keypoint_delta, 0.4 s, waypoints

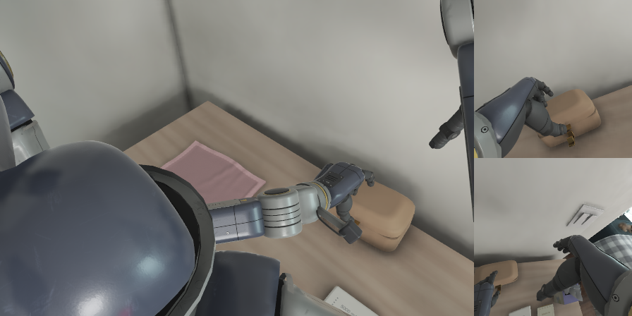R 278 338 361, -7 98 21, 98 3 19, 96, tips 15 -12 123, 21 106 124, 4 106 125, -13 107 122, -28 104 102. L 192 612 481, 45 86 22, -56 47 -68, 49, tips 15 -2 125, 15 -88 126, 6 -43 75, -10 -40 66, -21 -39 60. Camera 732, -6 70 71, 100 9 0

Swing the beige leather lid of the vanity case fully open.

R501501500499500501499500501 L483515482529479535502489502t500489500i500507500m500500499r500500499l501500500
